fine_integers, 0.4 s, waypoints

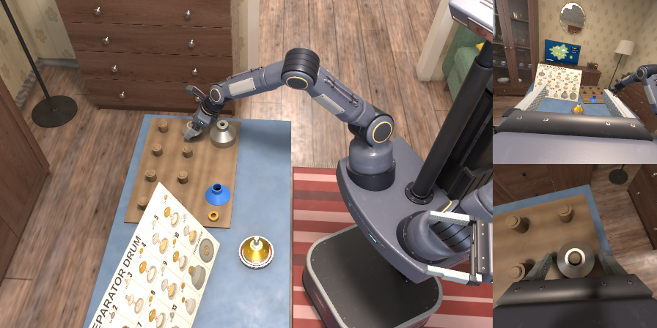R 540 -559 36, 44 -33 -83, -60 -80 0, 91. L 300 287 412, 77 -64 -7, -63 -77 8, 110. Base. Camera 816 534 1213, -25 -57 -78, -91 41 0
53986,-55855,3623,26970,-8998,8165,9081,30028,28719,41211,18907,-5958,17106,11000,0,0,0

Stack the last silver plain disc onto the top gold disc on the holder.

53976,-55832,3147,27027,-8872,8219,9080,29975,28746,41215,18898,-5958,17118,11000,26,21,2
